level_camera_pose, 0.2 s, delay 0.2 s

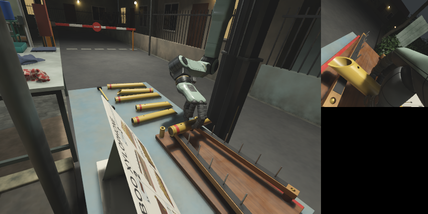R 161 350 529, -4 96 -29, 49 -24 -84, 35, tips 20 27 148, 31 82 150, 8 82 149, -13 51 67. Base. Camera 463, 4 48 88, 100 -9 0
R540588382496596471549476416035t500500500i500500500m500500500r500500500 B500500500

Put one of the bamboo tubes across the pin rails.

R540590382496595471549476416021t502520495i499490497m500492497
